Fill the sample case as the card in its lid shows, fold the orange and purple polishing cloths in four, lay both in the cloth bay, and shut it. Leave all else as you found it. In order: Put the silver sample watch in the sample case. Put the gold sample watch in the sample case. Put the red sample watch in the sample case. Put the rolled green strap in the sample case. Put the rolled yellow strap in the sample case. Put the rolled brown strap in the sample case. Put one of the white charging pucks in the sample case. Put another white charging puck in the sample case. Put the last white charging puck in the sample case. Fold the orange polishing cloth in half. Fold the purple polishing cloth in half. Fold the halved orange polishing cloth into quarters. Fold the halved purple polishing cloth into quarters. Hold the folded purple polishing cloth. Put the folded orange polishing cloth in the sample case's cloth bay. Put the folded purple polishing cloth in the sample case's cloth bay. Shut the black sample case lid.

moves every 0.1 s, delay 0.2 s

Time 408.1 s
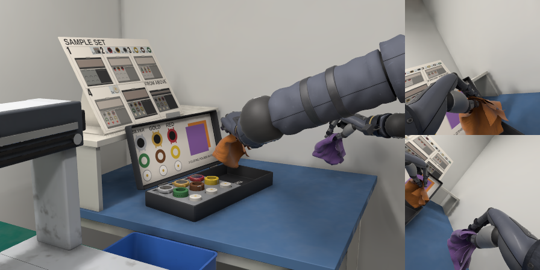C511 R601569586457571556458429557000t515538626i523552626m506551627r490543556l478542551e713559539 L524570585489564576526576441000t514463626i525451625m506447626r490457556l478458551e530536458

hold
L500500499
hold
hold
hold
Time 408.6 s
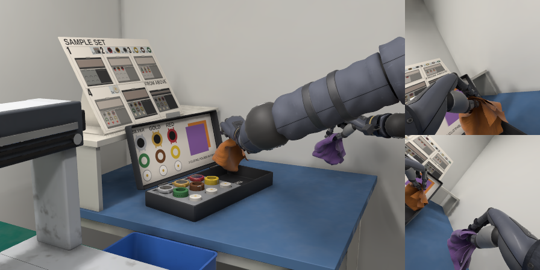C511 R601569586457571556458429557000t515538626i523552626m506551627r490543556l478542551e713559539 L524571586489563577526576441000t514463626i525451625m506447626r490457556l478458551e531537458

hold
L496503502500500499500
L493506504499500499500
L492509504499500499500
L493509503499500499500
L495510500499500498500e504501503
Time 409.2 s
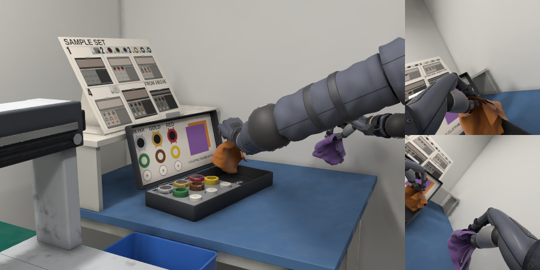C511 R601569586457571556458429557000t515538626i523552626m506551627r490543556l478542551e713559539 L522573587490564576527575440000t514463626i525451625m506447626r490457556l478458551e533539459

L498509497499500498500
L502510493498500498500
L505511489497500497500
L505511487497501497500
L505511487497501497500
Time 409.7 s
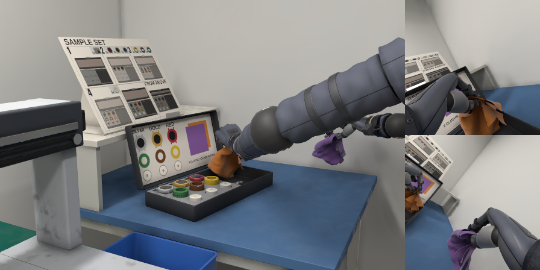C511 R601569586457571556458429557000t515538626i523552626m506551627r490543556l478542551e713559539 L521579585493567574530572438000t514463626i525451625m506447626r490457556l478458551e533540458

L504512488497501497500
L504512488497501497500
L503512488496501497500
L503512489496501497500
L502511489496501497500e493493495
